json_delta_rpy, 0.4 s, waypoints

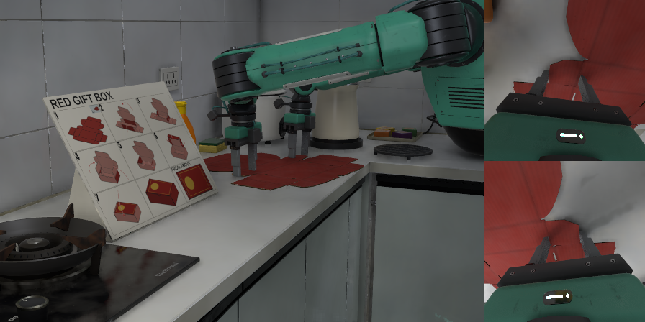R 672 -142 20, 0 6 -100, 7 -100 -7, 61. L 655 131 19, 0 -5 -100, 7 -100 5, 62. Base. Camera -483 1497 400, 63 -75 -20, -77 -64 0

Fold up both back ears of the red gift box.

{"right": {"position": {"x": -2.6, "y": 10.9, "z": 30.0}, "rotation": {"roll": 5.3, "pitch": 0.1, "yaw": -0.1}, "grip": 0.54}, "left": {"position": {"x": 2.6, "y": -10.9, "z": 30.0}, "rotation": {"roll": -5.1, "pitch": -0.2, "yaw": 0.1}, "grip": 0.54}, "base": {"forward": 0.2, "left": 0.1, "turn_left": 0.0}}
